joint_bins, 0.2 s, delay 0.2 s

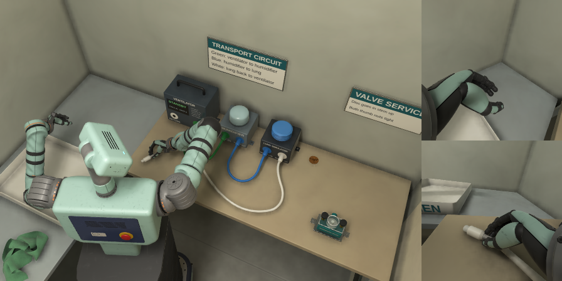R joints 89 37 -128 85 54 27 69, 454 -28 16, -36 51 -78, 76 65 8, 8, tips 12 31 106, 20 51 105, 6 51 107. L joints 20 33 20 131 80 -122 121, 462 318 250, 44 -61 -66, -70 -70 17, 23, tips 13 -21 104, 20 -57 106, 5 -57 105. Torso joints 303. Base. Camera -617 -410 1569, 60 6 -80, 6 -100 -3

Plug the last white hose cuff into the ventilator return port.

133 140 133 141 135 132 123 0 128 129 127 128 127 127 128 128 128 128 128 128 128 128 128 128 73 128 128 128 128 128 128 128 128 128 128 128 128 128
